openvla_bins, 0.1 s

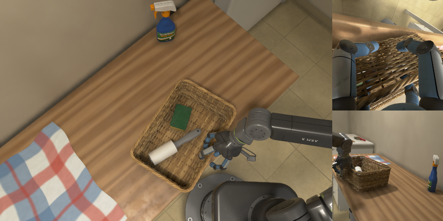R 157 161 971, -45 49 75, -84 5 -54, 49, tips 0 -33 146, 33 0 145, 0 32 145, -32 0 145. Camera 1048, 0 -30 -95

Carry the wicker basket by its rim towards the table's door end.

128 128 128 128 128 128 95 128 128 128 128 128 128 128 128 128 128 128 128
